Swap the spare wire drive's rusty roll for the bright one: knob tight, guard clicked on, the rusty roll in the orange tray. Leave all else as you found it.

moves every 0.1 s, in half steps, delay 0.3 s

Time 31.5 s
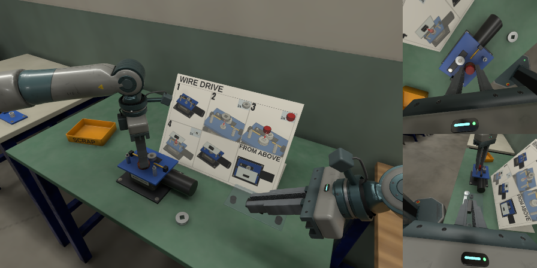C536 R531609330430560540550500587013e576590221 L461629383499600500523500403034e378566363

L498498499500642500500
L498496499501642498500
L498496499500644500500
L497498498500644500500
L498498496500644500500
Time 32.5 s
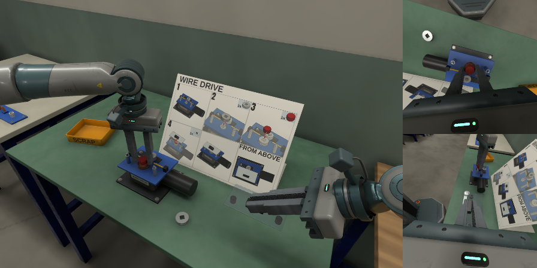C536 R531609330430560540550500587013e576590221 L461629382500600500402500522034e377562364

L497498498500464500500e505510499
L497498498500394500500
L497496498500364500500
L497496498500356500500
L497496498500354500500
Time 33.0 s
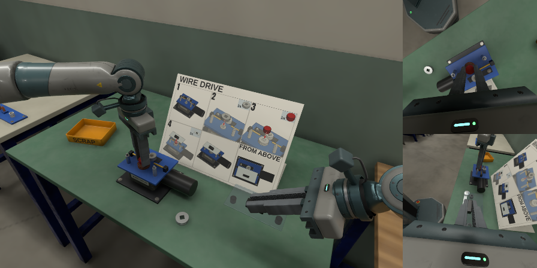C536 R531609330430560540550500587013e576590221 L461629383500600500433500574024e377561364

L497496498500354500500
L497496498500352500500
L497496498500352500500
L497496498500352500500
L498496499500354500500
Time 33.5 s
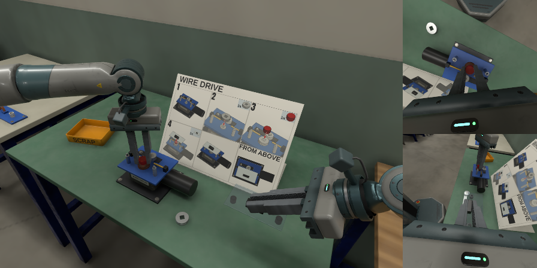C536 R531609330430560540550500587013e576590221 L461629383500600500401500485024e377563364

L498496499500354500500
L498496499500354500500e509518496
L498496499500354500500
L498496499500352500500
L498496499500352500500
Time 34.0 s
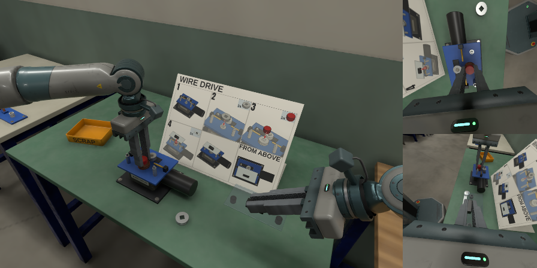C536 R531609330431560540550500587013e576590221 L461629382500600500462500407024e377564364

L498496499500352500500
L498496499500354500500
L498496499500354500500
L498496499500354500500
L498496499500352500500
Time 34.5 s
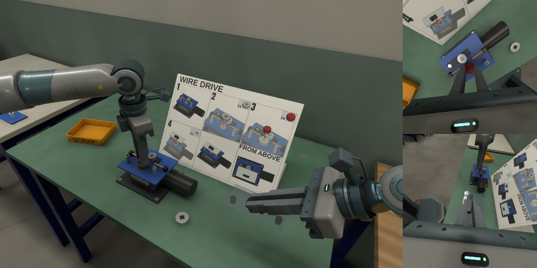C536 R531609330430560540550500587013e576590221 L461629382500600500561500421024e378568363

L498496499500352500500
L498496499501352498500
L498496499501354498500
L498496499500354500500e509524493
L498496499500354500500
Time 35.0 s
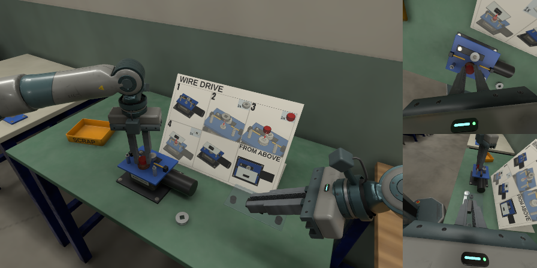C536 R531609330430560540550500587013e576590221 L461629382500600500599500512024e378570363

L497496498500354500500
L497496498500360500500
L497496498500398500500
hold
hold
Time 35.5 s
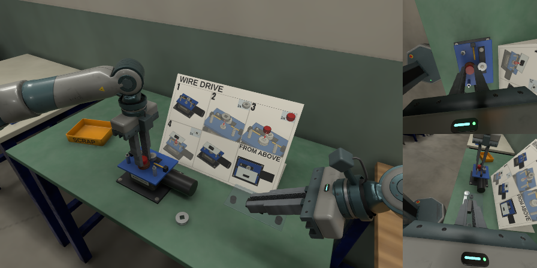C536 R531609330431560540550500587013e576590221 L461629382500600500541500591024e379575362

hold
hold
hold
L497498498500546500510
L497498498500592500500
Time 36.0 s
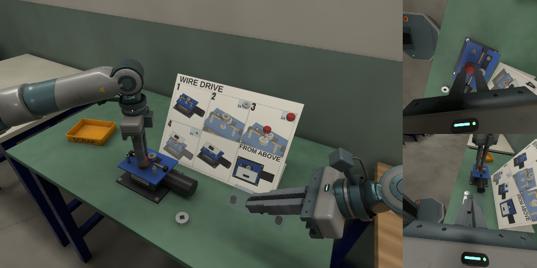C536 R531609330431560540550500587013e576590221 L461629382500600500498500600023e379577361

L498498499500630500500
L498498499500642500500
L498498499500646500500
L497498498501648498500
L497496498501648498500
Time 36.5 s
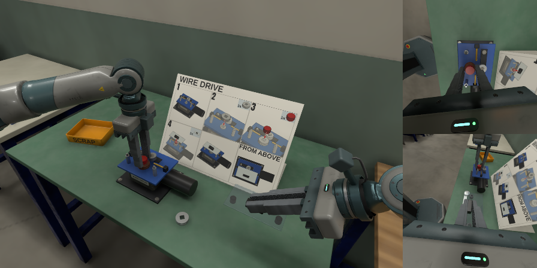C536 R531609330431560540550500587013e576590221 L461629382500600500545501589034e379575362

L497498498501648498500
L499498497500648500500
L498498499500648500500
L498498499500648500500
L497498498500648500500
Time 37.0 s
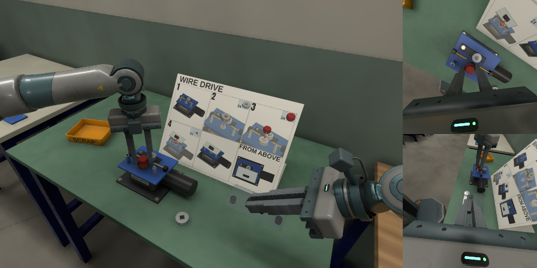C536 R531609330430560540550500587013e576590221 L461629382500600500600500507034e378570363

L497498498500648500500
L497496498500646500500
L497496498498646499500
L498498499498646499500
L498498499500648500500
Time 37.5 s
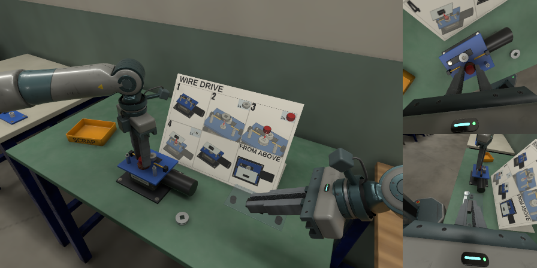C536 R531609330430560540550500587013e576590221 L461629383499600500556501417034e378567363

L498498499500648500500
L498498496500648500500e503496499
L498498496500648500500
L497498498500648500500
L498498499500648500500
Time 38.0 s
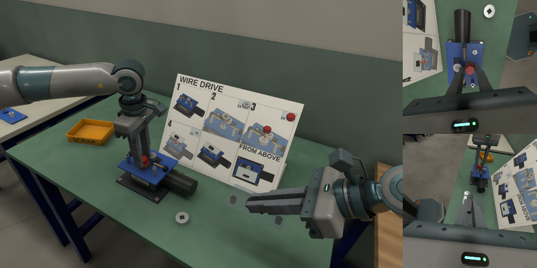C536 R531609330430560540550500587013e576590221 L461629383499600500457500410034e378564364

L498496499500648500500
L497498498500648500500
L497498498500648500500
L497498498500646500500
L499498497500646500500
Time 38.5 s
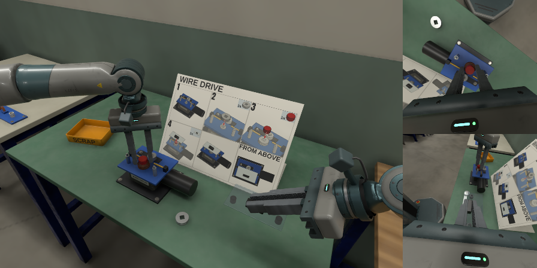C536 R531609330431560540550500587013e576590221 L461629383500600500400500492034e377562364

L498496499500632500466
L498498499500556500500
L498498499500466500500
L498498499500394500500
L498498499500364500500
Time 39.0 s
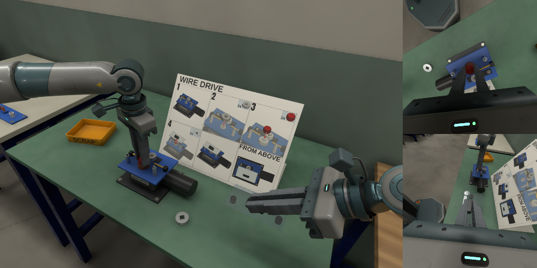C536 R531609330431560540550500587013e576590221 L461629382500600500439500579024e377561364

L498498499500356500500
L498498499500354500500e507518497
L498496499500354500500
L497496498500352500500
L497496498500354500500
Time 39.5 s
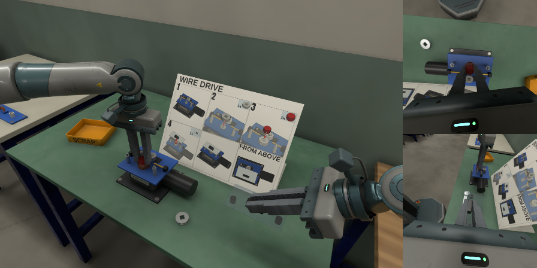C536 R531609330431560540550500587013e576590221 L461629382500600500402500519024e377561364

L497498498500352500500
L497498498500354500500
L497496498500352500500
L497496498500354500500
L497496498500354500500
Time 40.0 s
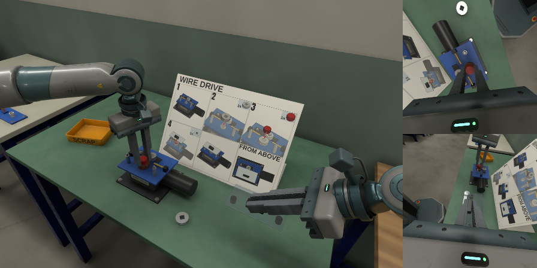C536 R531609330430560540550500587013e576590221 L461629382500600500433500425024e377564364

L497496498500354500500
L497498498500352500500
L497498498500352500500
L497496498500352500500
L497496498500354500500
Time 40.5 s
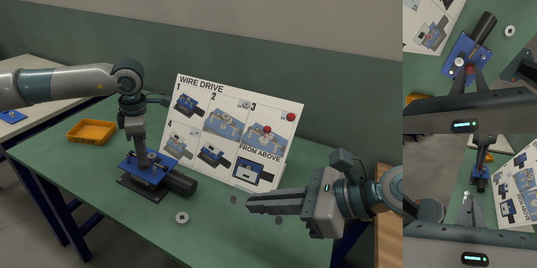C536 R531609330430560540550500587013e576590221 L461629382500600500530500405024e377566363

L497496498500354500500
L497496498500354500500
L497498498500352500500
L497496498500352500500
L497496498500354500500
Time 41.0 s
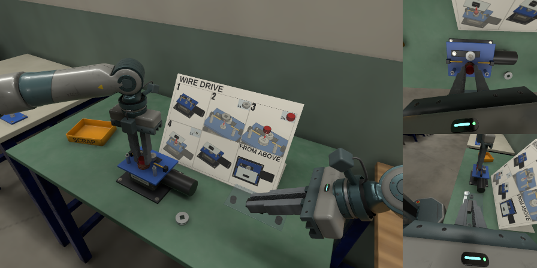C536 R531609330430560540550500587013e576590221 L461629382500600500597500477024e378568363

L498496499501354498500e510526495
L498496499500354500500
L498496499500352500500
L498496499500360500500
L498498499501398498500
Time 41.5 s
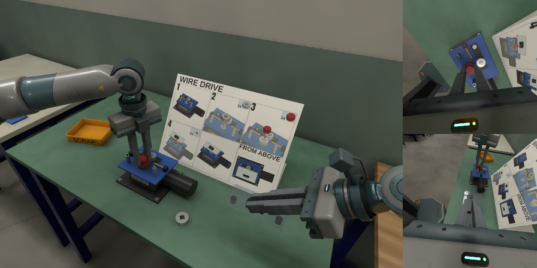C536 R531609330430560540550500587013e576590221 L461629382500600500570500572024e378572362

hold
hold
hold
hold
hold
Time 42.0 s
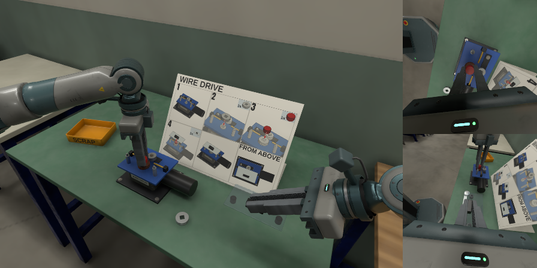C536 R531609330430560540550500587013e576590221 L461629382500600500502500600024e379576361

L498498499500546500510
L498498499502592501500
L497498498503630499500
L498498496501644498500
L497496498500646500500
L497496498500648500500
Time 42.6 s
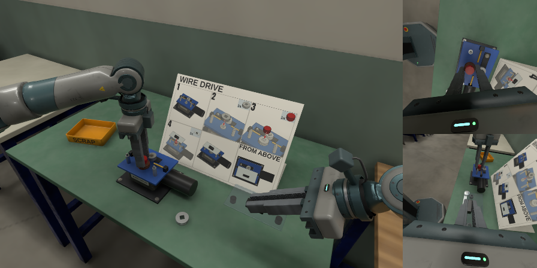C536 R531609330431560540550500587013e576590221 L461629383500600499520501598034e379575362

L498496499500648500500
L497500498500648500500
L498498499500648500500
L497498498500648500500
L497498498498648499500
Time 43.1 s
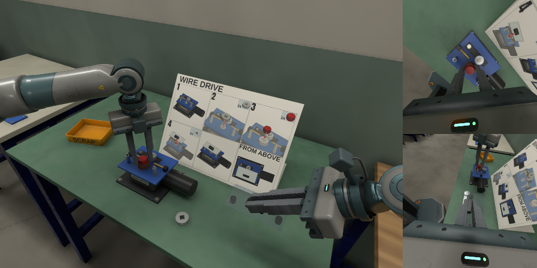C536 R531609330431560540550500587013e576590221 L461629382499600500594501534034e378570363

L497498498498646499500
L498498499499646497500
L498496499501646498500
L497498498501648498500
L497498498500648500500
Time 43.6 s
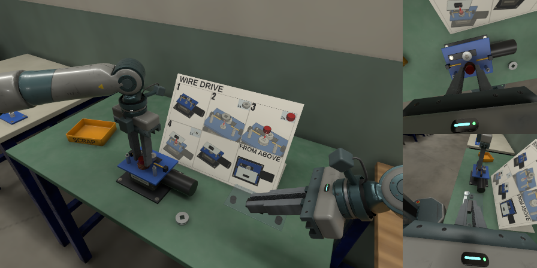C536 R531609330430560540550500587013e576590221 L461629382499600500577500436034e378567363

L497498498500648500500
L499498497500648500500
L499498497500648500500
L498496499500648500500
L497496498500648500500
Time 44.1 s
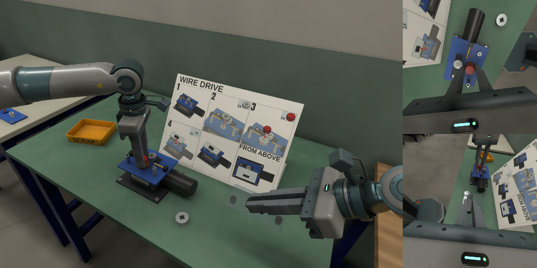C536 R531609330431560540550500587013e576590221 L460629383500600500484500401034e377564364

L497498498500648500500
L497498498500648500500
L498498499500646500500
L498496499500646500500
L498498499500646500500
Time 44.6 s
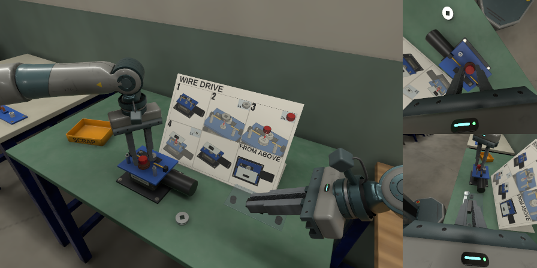C536 R531609330430560540550500587013e576590221 L461629382500600500406500465034e377562364

L498498496500648500500
L497498498500634500466
L497498498500556500500e505506499
L497498498500466500500
L497498498500394500500
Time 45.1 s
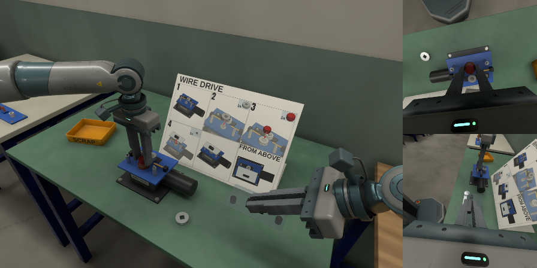C536 R531609330430560540550500587013e576590221 L461629383500600500422500562034e377560364

L498498499500364500500
L498498499500356500500
L498498499500354500500
L498498499500352500500
L497498498500352500500
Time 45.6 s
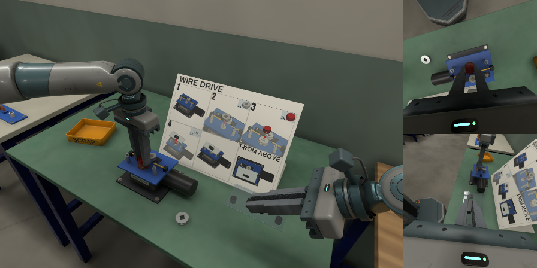C536 R531609330430560540550500587013e576590221 L461629382500600500414500551024e377561364

L497498498500352500500
L497498498500354500500
L497498498500354500500
L497498498500354500500e508514498
L497498498500354500500
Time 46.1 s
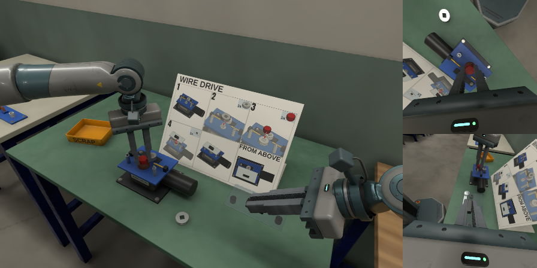C536 R531609330430560540550500587013e576590221 L461629382500600500412500452024e377562364

L498498499500352500500
L498498499500352500500
L498498499500352500500
L497498498500354500500
L497498498500354500500
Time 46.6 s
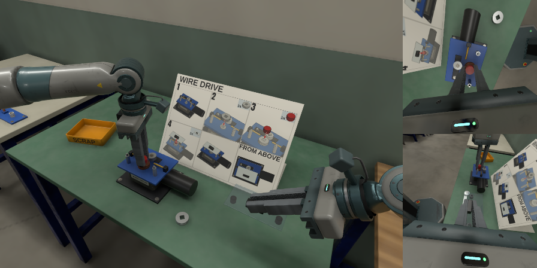C536 R531609330431560540550500587013e576590221 L461629382500600500496500400024e377565364

L497498498500354500500e509522496
L497498498500352500500
L497498498500352500500
L497498498500354500500
L498498499500354500500
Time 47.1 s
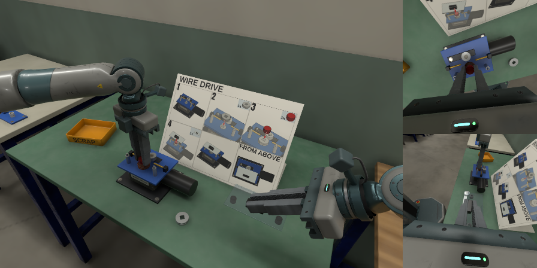C536 R531609330430560540550500587013e576590221 L461629382500600500584500445024e378567363

L498498499500354500500
L498498499500352500500
L498498499500352500500
L497498498500354500500
L497498498500362500500
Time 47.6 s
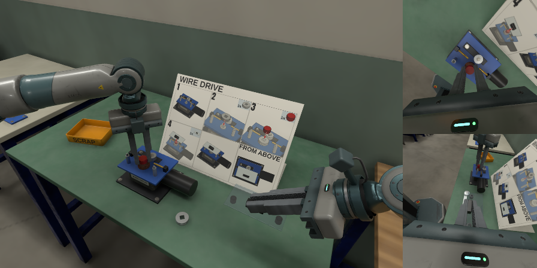C536 R531609330431560540550500587013e576590221 L461628382500600500590500544024e378571363

L497498498500400500500
L497498498500444500500
hold
hold
hold
